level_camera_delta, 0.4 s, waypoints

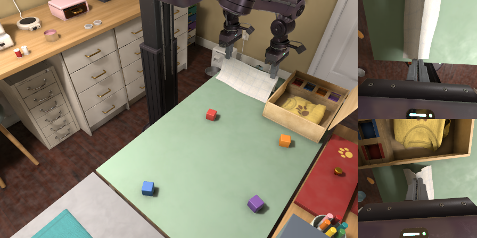R 392 643 878, 8 99 -7, -67 0 -74, 2. L 224 643 1029, 3 100 -4, -67 0 -74, 2. Base. Camera 759, -1 72 70, 100 1 0

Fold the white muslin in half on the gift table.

R503479501500500500499 L503478502500500500498 B500500500
